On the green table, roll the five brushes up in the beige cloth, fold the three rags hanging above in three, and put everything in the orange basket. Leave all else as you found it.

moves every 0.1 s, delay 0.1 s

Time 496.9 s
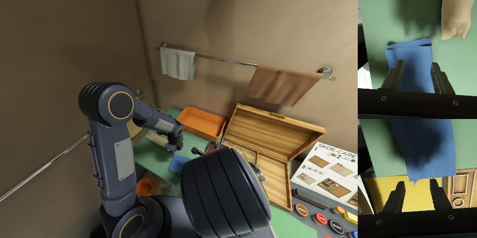C545 R534666310500600500550500587040e513549263 L493665340500600499550501587044e459545305 E515545

R511490506505500497500 L510490505505503496500
R522481512511499495500 L519481510509506492500
R528476515514498493500e505492480 L524476512512508490500
R529476516514498493500e503494481 L526476512512508489497
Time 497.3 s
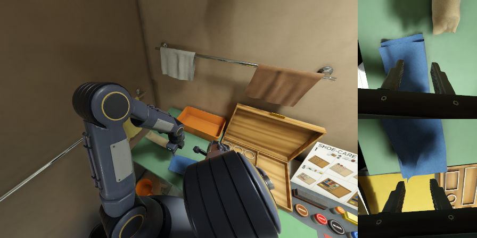C545 R539662313503600508549492587040e514547259 L497661342505600505554492584044e457544302 E515545

R528477516513499493500e504495484 L525477512511508489500
R528477516514499493500e507494486 L526478513511508489500
R527478515514499492500e508493488 L526479513511508490500
R528478515514499492500e510493489 L526478512512508490500
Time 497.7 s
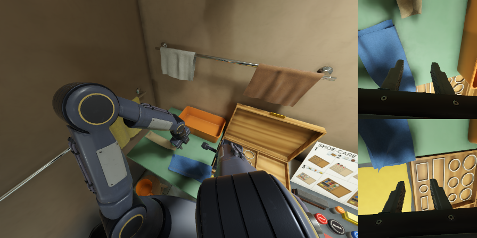C545 R551652320512595528545470584040e517544252 L507651348522595520560470574044e452541298 E515545

R529479515514498492500e513493491 L527478512512508489500
R529480515514498493500 L527480512512508489500
R528481514513499493500 L527481512511508489500
R528481514513499493500 L527481511511508489500
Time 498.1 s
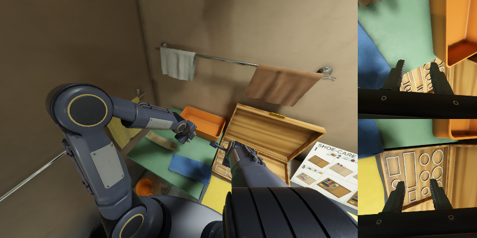C545 R563643327521586547539449577040e523540248 L519643354539586532562449560041e450541297 E515545

R528481514514499492500 L527482512512508489500
R528482513514499493500 L527483511512507489500
R529484513515499493500 L528483512511504488500
R529485513515500492500 L529483512510502487500
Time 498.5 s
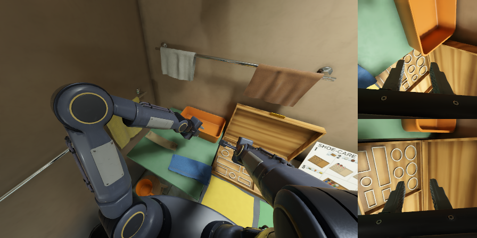C545 R575636333528573563531431566040e536537247 L530635359556573540558431543041e449542300 E515545

R531484512516501492500 L530484512510500486500
R531484512516500493500 L530485512510500486500
R532484512515500493500 L531485511510500486500e518507513
R532483512516500492500 L531484512510500486500e518509515
